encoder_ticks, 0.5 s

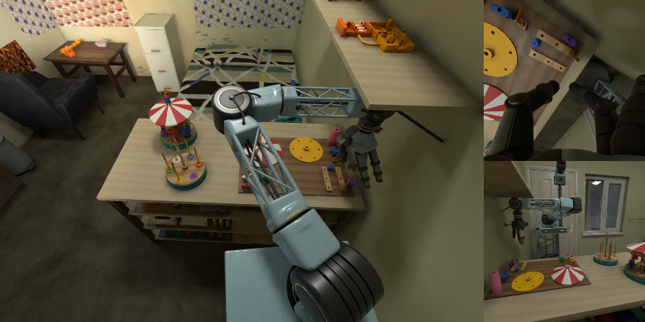R joints -28 79 -95 121 74 86 66, 503 -282 214, -8 -3 -100, -94 -34 8, 17, tips 0 -22 176, 30 125 157, 0 19 178, -30 125 157. Torso joints 536. Camera 15 197 900, 61 -5 -79, -8 -100 0
1734,2942,972,3427,2886,3028,2803,17,0,-22,176,30,125,157,0,19,178,-30,125,157,536

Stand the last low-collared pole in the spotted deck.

1804,2948,997,3410,2906,3004,2755,18,0,-22,176,30,125,157,0,19,178,-30,125,157,536
